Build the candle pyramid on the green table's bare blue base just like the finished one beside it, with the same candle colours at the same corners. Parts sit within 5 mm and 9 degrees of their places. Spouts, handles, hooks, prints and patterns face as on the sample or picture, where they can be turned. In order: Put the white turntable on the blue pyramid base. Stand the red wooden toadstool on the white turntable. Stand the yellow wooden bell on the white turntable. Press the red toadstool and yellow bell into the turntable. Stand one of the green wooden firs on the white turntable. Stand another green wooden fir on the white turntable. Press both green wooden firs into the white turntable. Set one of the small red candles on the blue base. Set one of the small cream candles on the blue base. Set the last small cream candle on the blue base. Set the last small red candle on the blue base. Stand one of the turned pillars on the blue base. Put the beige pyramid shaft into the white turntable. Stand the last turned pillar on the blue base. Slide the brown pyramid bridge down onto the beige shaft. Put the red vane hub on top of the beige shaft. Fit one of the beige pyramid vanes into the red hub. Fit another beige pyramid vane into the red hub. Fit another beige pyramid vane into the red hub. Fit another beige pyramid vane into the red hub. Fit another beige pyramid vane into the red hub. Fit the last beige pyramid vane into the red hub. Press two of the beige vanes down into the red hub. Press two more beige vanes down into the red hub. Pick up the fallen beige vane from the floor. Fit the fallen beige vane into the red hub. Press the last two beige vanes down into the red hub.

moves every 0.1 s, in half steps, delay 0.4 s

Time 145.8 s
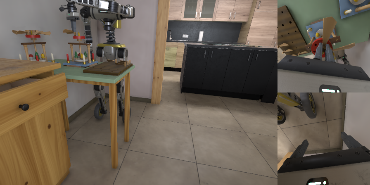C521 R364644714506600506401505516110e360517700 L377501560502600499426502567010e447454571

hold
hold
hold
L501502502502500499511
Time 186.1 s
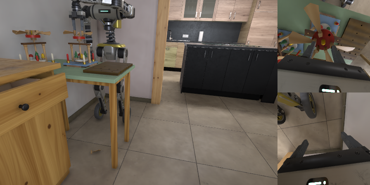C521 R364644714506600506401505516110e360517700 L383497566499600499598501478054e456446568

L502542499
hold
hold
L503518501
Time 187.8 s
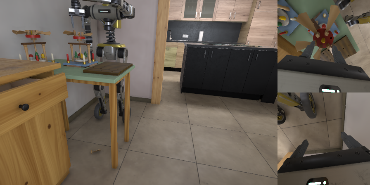C521 R364644714506600506401505516110e360517700 L383493566501600501584499555058e455442569

hold
hold
L500476500
L500452500
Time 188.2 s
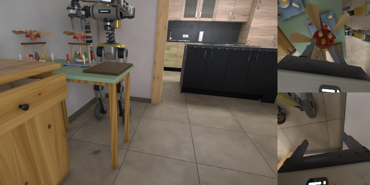C521 R364644714506600506401505516110e360517700 L383496566501600501569498573058e455443569

L500446500
L500456500
L500474500
hold
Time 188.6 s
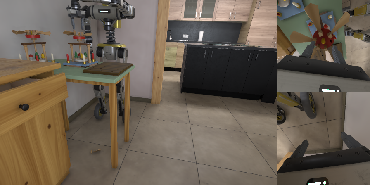C521 R364644714506600506401505516110e360517700 L383492566501600501569498573058e454440569

hold
hold
B497500500
B487500500
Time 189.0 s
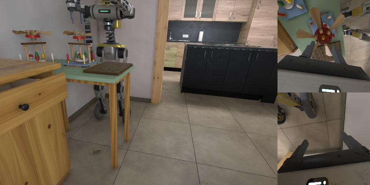C521 R364644714506600506401505516110e360517700 L383484566501600501569498572058e454437570

B472500500
B458500500
B448500501
B442500501
B440500501
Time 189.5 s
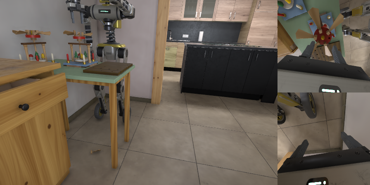C521 R365644717506600506401505516110e361517706 L384485569502600502569498572058e455437575

B443500501
B450500501
B461500500
B474500500
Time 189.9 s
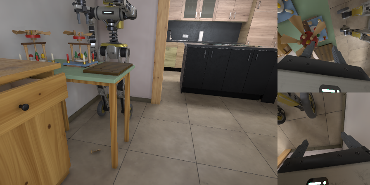C521 R370644740506600506401505516110e366517729 L389484592501600501569498573058e461437599

B488500500
hold
hold
hold
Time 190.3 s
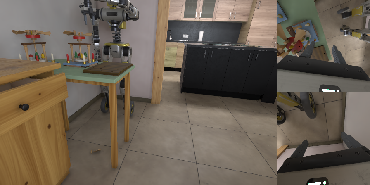C521 R374644760506600506401505516110e370517747 L394484612501600501569498573058e465437617

hold
hold
hold
R493506474495506499500
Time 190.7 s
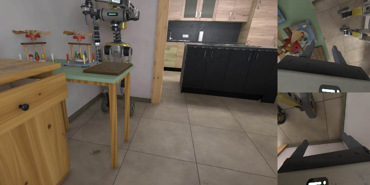C521 R374644761506600506401505516110e370517747 L394484613501600501569498573058e465437617

R483510442490510499500
R475514410483516499500
R469514388479520496500
R465510374476520496500
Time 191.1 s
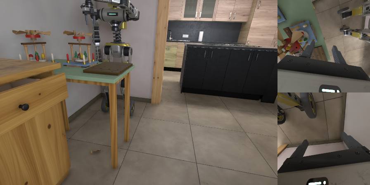C521 R374644761506600506401505516110e370518747 L394484613501600501569498573058e465437617

R462504369475516497500
R462498369473514498500
R464492368471512499500
R465486369471510499500
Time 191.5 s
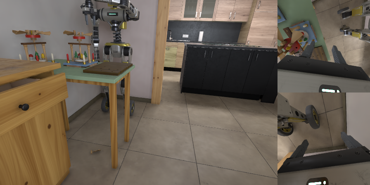C521 R368647740508599491404510528110e366520740 L394484613501600501569498573058e465437617

R466480371472506501500
R464472372472502503500
R464464372470498509500
R464458376471494513500
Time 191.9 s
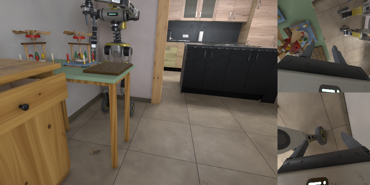C521 R360646711507595470408518535110e363522734 L394484613501600501569498573058e465437617

R464452379471490518500
R460446393474488523500
R461446409478486525500
R468456435484486524500
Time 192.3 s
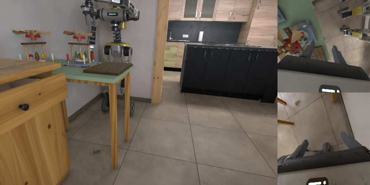C521 R352639683503587451407521531110e361523730 L394484613501600501569498573058e465437617

R476468461490490518500
R487484482
hold
R500500500500500500500
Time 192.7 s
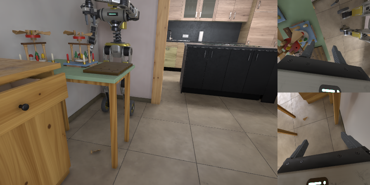C521 R343628661495577436402509518110e361523729 L394484613501600501569498573058e465437617

hold
R500500504500502500460 L502500499500498500470
R497498523500510500460 L509500499500484500500
R494496544500520500460 L521500499500466500500
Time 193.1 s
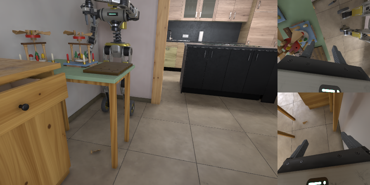C521 R341625658493574434401504515110e361523729 L394484613501600501569498573058e465437617

R495498569503524501460 L531500497500444500500
R495502588505524501500 L540500497497426499500
R503504597509520499500 L545500496497418499500
R513506595510514497500 L547500497500416500500
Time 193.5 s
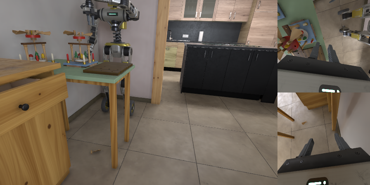C521 R340625663488575435403504523055e364523733 L396484613501600501559498581028e467437617

R523508591510508497500 L546500495500414500500
R531510589510504497500 L546500495500414500500
R542512584511500495500 L547500497499416498500
R549512580512496493500 L547500497499416498500
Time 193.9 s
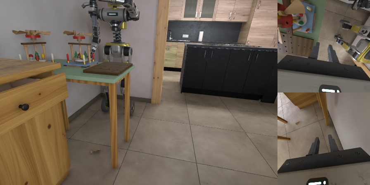C521 R341625683479578442407503537030e372519744 L406484612501600501504499600028e477435615

R553510575511492491500e503480531 L546500495498414501500
R553508568509490492500e500482526 L546500495500416500500
R544506553507492493500e502486518 L543500497500422500500
R532506534505494492500e502492511 L537500496500430500500
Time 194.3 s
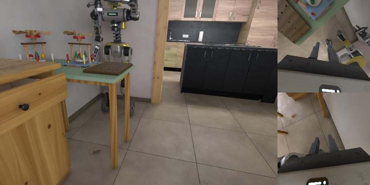C521 R350628701482584448407503537030e378515752 L416484611501600500444500583028e488433614

R517504516e500498504 L528500497500446500500
L518500498500464500500
L509500499500482500500
R500500500
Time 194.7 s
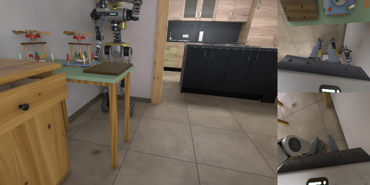C521 R359629713490587452406507532030e378512756 L425484610500600500407500537028e497431615

hold
hold
B501500501
B501500506
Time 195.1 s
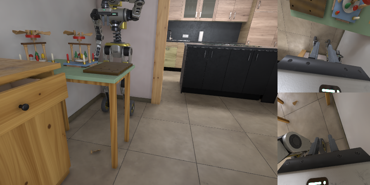C521 R360629713491587452405507532030e379512756 L428485610500600500402500521028e500431616

B500500513
B499500520
B500500526
B500500533
L502500499 B500500539
B500500545
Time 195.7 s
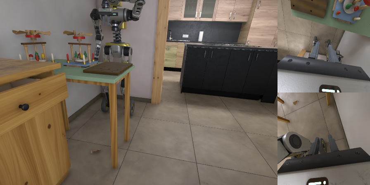C521 R360629711492587452405507529030e377512754 L430485609500600500402500519028e503431618

B500500550
R501500497 B500500556
B500500561
B500500565
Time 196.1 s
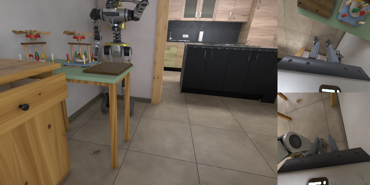C521 R360629703497587451402507519030e372512747 L441485609500600500400500508028e513431626

B500500569
B500500573
B500500576
L501500502 B500500579
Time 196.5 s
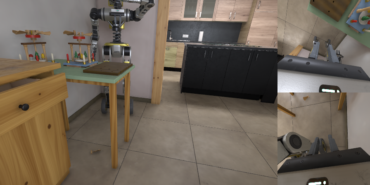C521 R363629689506587452400507502030e367512734 L459485612500600500400500491028e527431642

B500500581
B500500582
B500500583
B500500584
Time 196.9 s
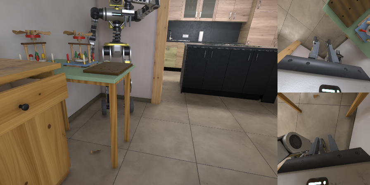C521 R371629671518587455403507476030e363512718 L483485621500600500406500466028e541431664

B500500584
B500500584
B500500583
B500500581
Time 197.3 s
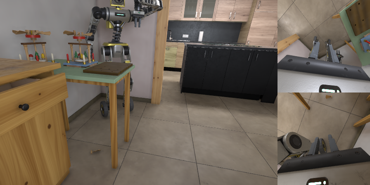C521 R381629657527587460411507456030e363512699 L502485633500600500416500446028e549431692

B500500578
B500500575
B500500572
B500500569
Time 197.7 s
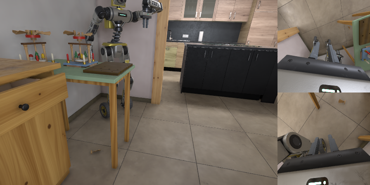C521 R396629645537587468425507434030e369512680 L519485652500600500432500427028e550431721

B500500565
B500500560
B500500555
B500500550
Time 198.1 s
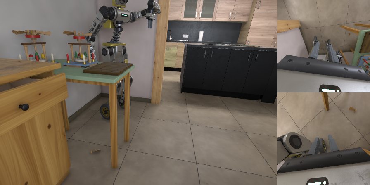C521 R412629637543587477442507419030e377512666 L530485672500600500450500413028e545431745

B500500544
L502500499 B500500538
L501500497 B500500532
R498500501 B500500526
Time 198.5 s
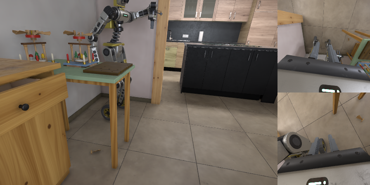C521 R425629634546587485457507410030e385512656 L536485689500600500467500406028e537431763

B500500519
B500500512
R499500498
B503500501
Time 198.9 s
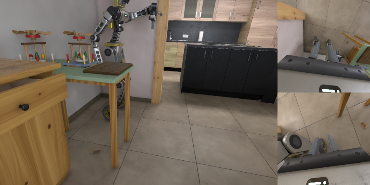C521 R434629633548587490467507406030e391512652 L538485700500600500477500403028e532431773

B511500500
L502500499 B520500500
B529500500
B537500500
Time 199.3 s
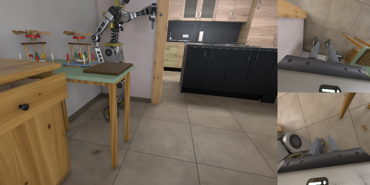C521 R436629633548587492470507405030e393512650 L538484703500600500480500402028e531431775

B545500500
B551500500
B557500500
B561500500
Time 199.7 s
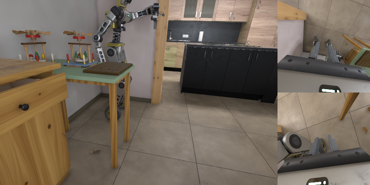C521 R445629631548587492470507405030e404512648 L547484701500600500480500402028e542430772

B565500500
B568500500
B569500500
B569500500
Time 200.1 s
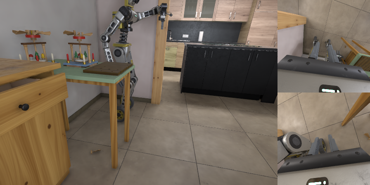C521 R472629626548587492470507405030e428512643 L573484696500600500480500402028e566430767

B568500501
B567500501
B563500500
B558500500
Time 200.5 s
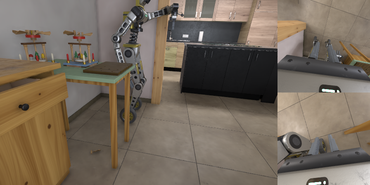C521 R497629621548587492470507405030e458512637 L599484690500600500480500402028e595430761

B553500500
B547500500
B539500500
B531500500
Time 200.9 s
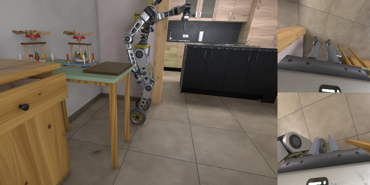C521 R526629615548587492470507405030e485512632 L628485685500600500481500402028e623431756

B523500500
B515500500
hold
B502500497
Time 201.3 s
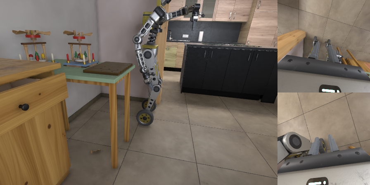C521 R545629611548587492470507405030e502512628 L647485681500600500481500402028e640431753

B503500492
B508500486
B512500481
B515500476
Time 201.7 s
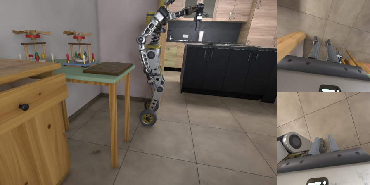C521 R550629610548587492470507405030e506512628 L652485680500600500480500402028e644431751

B517499470
R498500501 B520499465
L501500497 B523499460
B526499455
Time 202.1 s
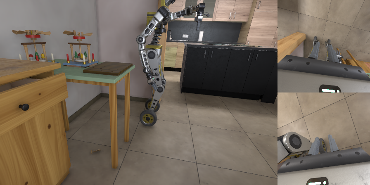C521 R550629609548587489466507406030e507512629 L655484674500600500476500403028e652430745

B529499450
B531499445
B533498441
B536498438
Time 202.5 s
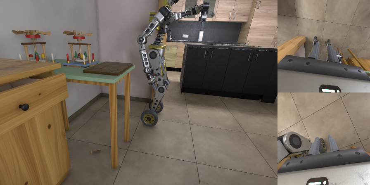C521 R550629608546587484456507411030e510512632 L661484660500600500465500406028e668430730

B538498434
B540497430
L499500498 B541497427
B543497425
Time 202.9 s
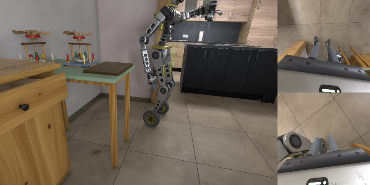C521 R549629605543587477441507420030e515512636 L669484638500600500450500414028e687430705

B544497422
B546497420
B547496418
B547496417
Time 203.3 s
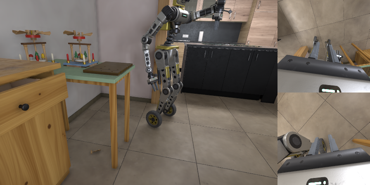C521 R549629602537587468425507434030e522512640 L672484608500600500432500426028e705430669

B548496415
B548496415
L500502500500502500500 B549496414
Le498492501 B549496414
